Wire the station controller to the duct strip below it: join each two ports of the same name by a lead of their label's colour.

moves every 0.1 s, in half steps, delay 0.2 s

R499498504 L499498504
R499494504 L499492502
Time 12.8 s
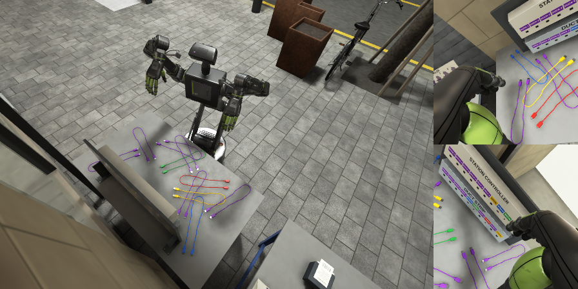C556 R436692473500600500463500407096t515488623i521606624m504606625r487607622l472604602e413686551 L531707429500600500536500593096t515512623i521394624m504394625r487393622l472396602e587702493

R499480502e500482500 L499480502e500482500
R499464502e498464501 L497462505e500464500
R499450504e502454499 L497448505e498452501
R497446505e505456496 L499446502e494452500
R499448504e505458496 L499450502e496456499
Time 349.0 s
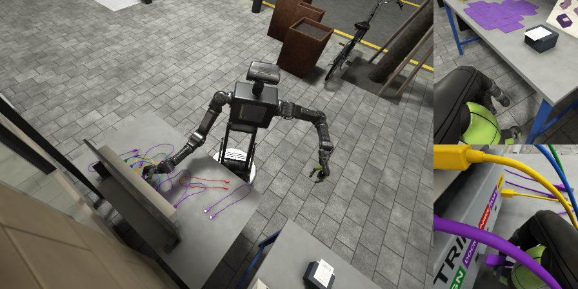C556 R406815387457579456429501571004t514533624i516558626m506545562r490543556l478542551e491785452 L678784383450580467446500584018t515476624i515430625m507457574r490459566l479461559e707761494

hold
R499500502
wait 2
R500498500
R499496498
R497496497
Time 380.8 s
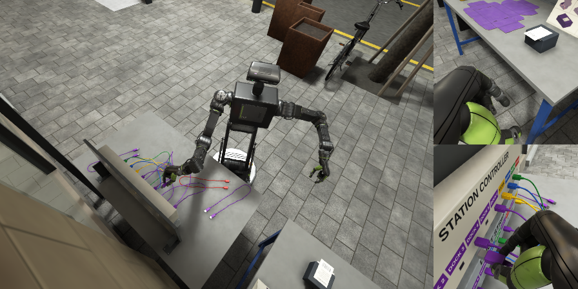C556 R451770358462580455423499564003t517534624i516559625m507545562r490543556l478542551e503766431 L678784383450580467446500584018t515476624i515430625m507457574r490459566l479461559e707761494

R487530491t503528488i503471486
R494510500i505472486
R499500502500500500500t503521492i504479491m500500499
R499498502t502513496i502487495r500500499l500500499
Rt502512496
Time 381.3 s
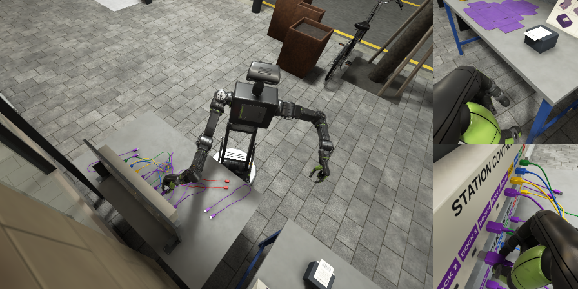C556 R449777354461580455424500565003t516534624i516559625m507545563r490543556l478542551e503765430 L678784383450580467446500584018t515476624i515430625m507457574r490459566l479461559e707761494

hold
hold
R497496505
R495496505
hold
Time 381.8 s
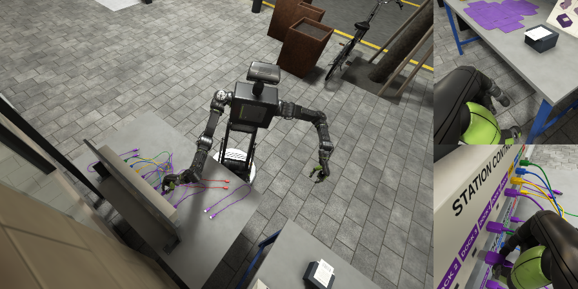C556 R449777354461580455424499565003t516534624i516559625m507545562r490543555l478542550e503765430 L678784383450580467446500584018t515476624i515430625m507457574r490459566l479461559e707761494

hold
hold
R496500499506498498500
R493500496510498497500
R493498496508498498500
R495498497
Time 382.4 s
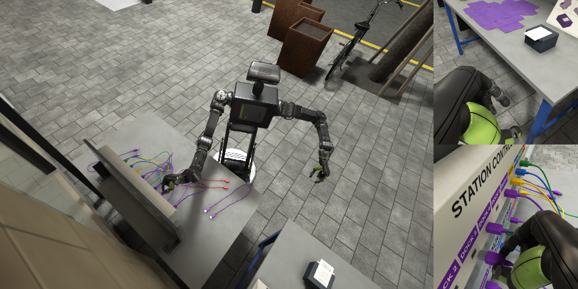C556 R449777354462581456423499564003t516534624i516559625m507545562r490543555l478542550e503764430 L678784383450580467446500584018t515476624i515430625m507457574r490459566l479461559e707761494

hold
hold
hold
hold
R496500501
hold
